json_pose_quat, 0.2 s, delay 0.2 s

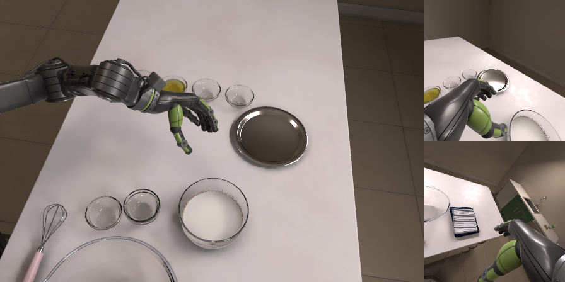R 360 8 397, 0 0 -100, 100 0 0, 96, tips 15 -12 123, 21 106 124, 4 106 125, -13 107 122, -28 104 102. L 328 683 155, 66 10 -75, 25 -96 9, 68, tips 15 -5 124, 21 -89 126, 4 -88 125, -12 -88 121, -28 -91 109. Camera 726 372 839, -44 39 -81, 60 80 5
{"right": {"position": [0.360, 0.008, 0.397], "rotation": [0.000, 0.707, 0.707, 0.000], "gripper": 0.096, "thumb": [0.015, -0.012, 0.123], "index": [0.021, 0.106, 0.124], "middle": [0.004, 0.106, 0.125], "ring": [-0.013, 0.107, 0.122], "little": [-0.028, 0.104, 0.102]}, "left": {"position": [0.328, 0.683, 0.155], "rotation": [0.001, -0.926, -0.133, -0.355], "gripper": 0.068, "thumb": [0.015, -0.005, 0.124], "index": [0.021, -0.089, 0.126], "middle": [0.004, -0.088, 0.125], "ring": [-0.012, -0.088, 0.121], "little": [-0.028, -0.091, 0.109]}}

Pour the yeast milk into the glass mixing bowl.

{"right": {"position": [0.360, 0.007, 0.397]}, "left": {"position": [0.341, 0.663, 0.156], "rotation": [0.048, -0.947, 0.006, -0.317], "gripper": 0.069, "index": [0.021, -0.089, 0.125], "middle": [0.005, -0.089, 0.125], "ring": [-0.012, -0.089, 0.121], "little": [-0.027, -0.090, 0.110]}}
